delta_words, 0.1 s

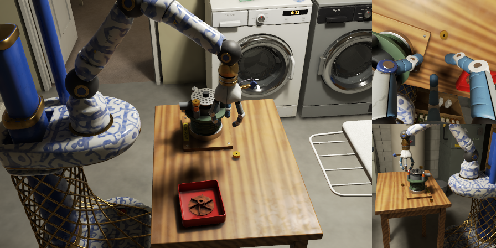R 101 832 1107, -1 100 0, -16 0 -99, 44, tips 0 -30 147, 26 15 147, -26 15 147. Base. Camera 1784, -3 61 79, 100 4 0

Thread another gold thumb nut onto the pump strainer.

R right 16 down 33 near 10 ccw 27 tipright 1 open 1t500499500i500500500m500500500 B500500500
